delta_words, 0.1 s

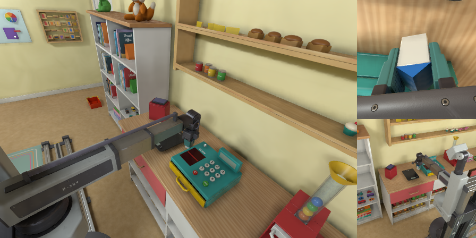R 113 676 751, 0 100 0, 59 0 81, 34. Base. Camera 1457, 4 56 83, 100 -7 0

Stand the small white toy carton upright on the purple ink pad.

R up 29 close 2 B500500500
